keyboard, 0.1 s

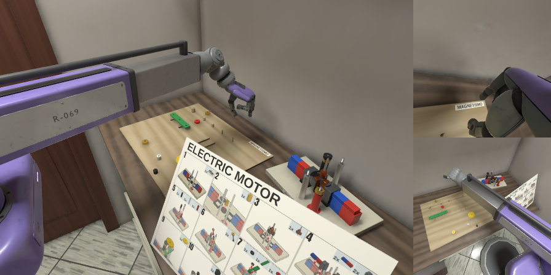R 121 441 792, 1 100 -1, 99 -1 -13, 20, tips 15 21 122, 15 75 123, 6 36 87, -8 31 78, -18 32 70. Base. Camera 584, -2 57 82, 100 3 0

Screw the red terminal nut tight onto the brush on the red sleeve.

> a19 f2 w17
